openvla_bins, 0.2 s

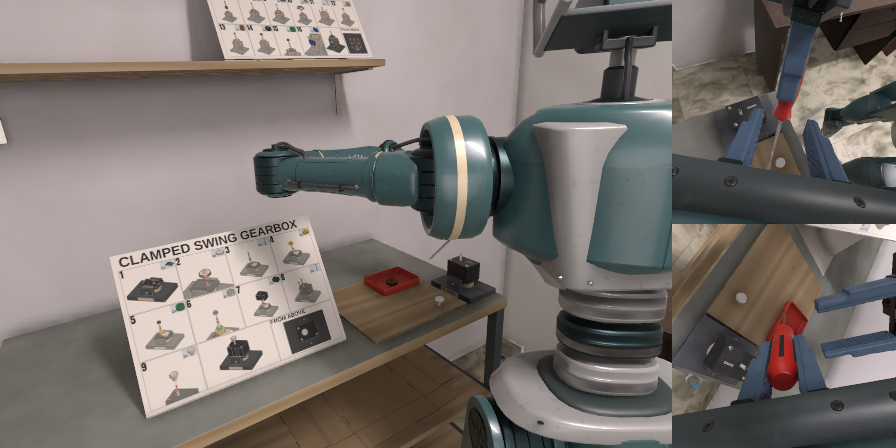R 332 -12 991, -66 71 26, -75 -64 -17, 22. L 275 -25 987, 74 64 18, -4 31 -95, 42. Base. Camera 530, -6 -95 -30

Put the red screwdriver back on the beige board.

128 128 128 128 128 128 0 141 139 131 128 128 128 98 128 128 128
